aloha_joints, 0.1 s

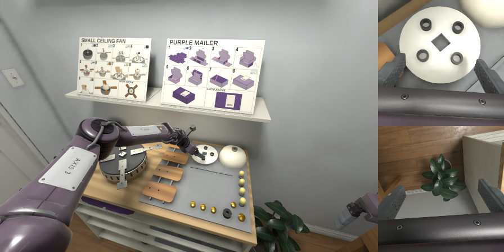R joints 146 61 -145 110 -79 21 129, 434 -359 1055, 0 0 -100, 0 100 0, 110. L joints 89 29 -125 56 -16 19 -84, 739 181 898, 49 -42 -77, -65 -76 0, 104. Torso joints 763. Base. Head 19 34. Camera 141 27 1492, 78 26 -57, 32 -95 0
[1.555, 0.506, -2.187, 0.977, -0.288, 0.333, -1.464, 0.95, 2.544, 1.070, -2.537, 1.926, -1.370, 0.360, 2.250, 1.00, 0.763, 0.000, 0.000, 0.000, 0.325, 0.596]

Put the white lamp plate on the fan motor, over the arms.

[1.533, 0.467, -2.182, 0.919, -0.286, 0.351, -1.460, 0.95, 2.543, 1.069, -2.537, 1.925, -1.370, 0.360, 2.249, 1.00, 0.763, 0.000, 0.000, 0.000, 0.325, 0.597]
